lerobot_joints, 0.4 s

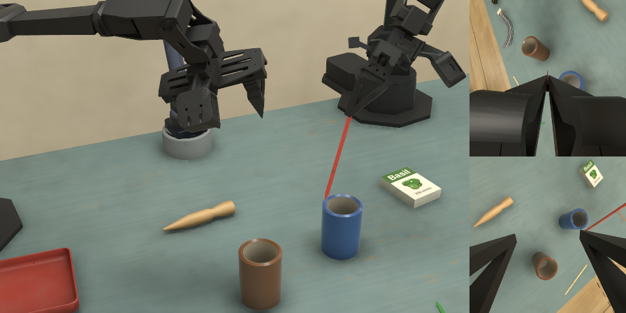R joints 43 17 65 24 83 79, 364 -72 258, -10 46 -88, 60 74 32, 66. L joints 35 13 77 32 66 73, 417 97 247, 6 -62 -78, -68 54 -49, 1. Camera 1154 -488 734, -76 39 -52, 47 88 -3
{"right_j1.pos": 43.1, "right_j2.pos": 17.5, "right_j3.pos": 64.7, "right_j4.pos": 24.1, "right_j5.pos": 82.9, "right_j6.pos": 78.6, "right_grip.pos": 100, "left_j1.pos": 35.4, "left_j2.pos": 12.8, "left_j3.pos": 77.4, "left_j4.pos": 31.6, "left_j5.pos": 65.8, "left_j6.pos": 72.7, "left_grip.pos": 1}

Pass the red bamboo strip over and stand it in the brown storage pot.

{"right_j1.pos": 39.0, "right_j2.pos": 15.5, "right_j3.pos": 71.5, "right_j4.pos": 31.7, "right_j5.pos": 73.0, "right_j6.pos": 82.6, "right_grip.pos": 100, "left_j1.pos": 41.2, "left_j2.pos": 14.2, "left_j3.pos": 76.1, "left_j4.pos": 25.3, "left_j5.pos": 57.4, "left_j6.pos": 94.9, "left_grip.pos": 0}
